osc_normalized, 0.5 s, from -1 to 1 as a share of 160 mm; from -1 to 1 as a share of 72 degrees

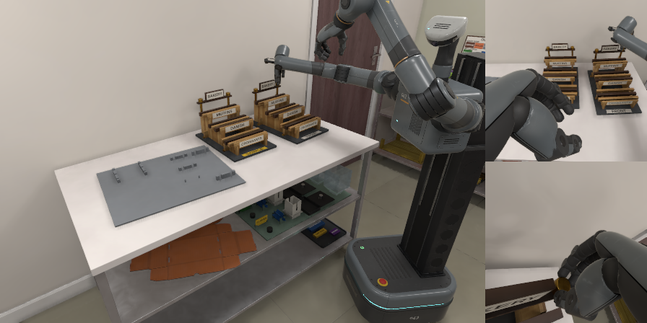R 513 -770 218, 0 -4 -100, -16 -99 4, 15, tips 16 33 122, 25 66 124, 6 62 123, -13 40 60. L 466 -2 522, -40 -34 -85, -76 64 10, 29, tips 17 -24 123, 26 -70 125, 6 -70 124, -15 -70 121. Base. Camera 886 1124 728, -7 -87 -48, -100 9 -3

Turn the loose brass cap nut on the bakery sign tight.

[-0.007, 0.003, -0.002, 0.004, -0.004, 0.492, 0.58, -0.009, -0.106, 0.026, 0.007, 0.065, 0.012, 0.000, 0.053, 0.015, 0.000, 0.000, 0.009, 0.000, 0.000, 0.000, 0.000, 0.000, 0.000, 0.39, 0.000, 0.000, 0.000, 0.000, 0.000, 0.000, 0.000, 0.000, 0.000, 0.000, 0.000, 0.000, 0.000, 0.000, 0.000]
